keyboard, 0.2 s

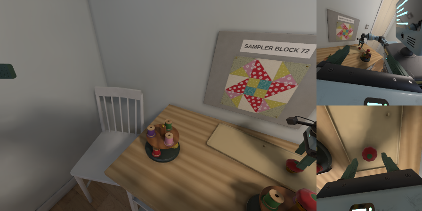R 544 454 317, 0 100 0, 61 0 79, 70. L -217 60 133, 98 7 16, 17 -12 -98, 110. Base. Camera 1337, 0 55 83, 100 0 0

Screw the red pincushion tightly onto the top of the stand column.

R> d2 f3
